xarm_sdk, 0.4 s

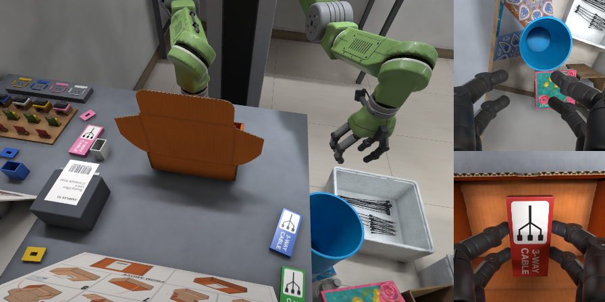R 567 -33 71, -1 0 -100, 0 100 0, 43, tips 19 -28 146, 18 31 146, -18 30 146, -18 -29 146. L 570 365 99, 0 0 -100, -21 98 0, 50, tips 18 33 147, 18 -33 147, -18 -33 147, -18 33 146. Base. Camera 1037 97 634, -61 -7 -79, -15 99 3
right.set_servo_cartesian([567.2, -33.2, 70.8, 179.9, -0.5, -179.8])
right.set_gripper_position(287)
right.move_thumb(18.6, -27.9, 145.9)
right.move_index(18.4, 30.8, 146.2)
right.move_middle(-18.4, 30.1, 146.1)
right.move_ring(-18.4, -28.6, 146.1)
left.set_servo_cartesian([569.9, 365.4, 98.9, 179.9, 0.1, -167.6])
left.set_gripper_position(334)
left.move_thumb(18.3, 32.5, 146.8)
left.move_index(18.4, -33.0, 146.5)
left.move_middle(-18.4, -33.1, 146.6)
left.move_ring(-18.4, 32.9, 146.3)
base.move(0.0, 0.0, 0.0)

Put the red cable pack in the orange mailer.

right.set_servo_cartesian([568.1, -33.6, 18.9, 179.9, -0.3, -179.8])
right.set_gripper_position(187)
right.move_thumb(18.5, -5.4, 137.7)
right.move_index(18.4, -2.0, 134.2)
right.move_middle(-18.4, -2.8, 133.6)
right.move_ring(-18.4, 2.9, 133.8)
left.set_servo_cartesian([569.9, 365.2, 99.0, 179.9, 0.1, -167.6])
left.set_gripper_position(332)
left.move_thumb(18.3, 31.9, 146.8)
left.move_index(18.4, -33.1, 146.5)
left.move_middle(-18.4, -33.2, 146.5)
left.move_ring(-18.4, 32.1, 146.2)
base.move(-0.1, 0.1, 0.0)
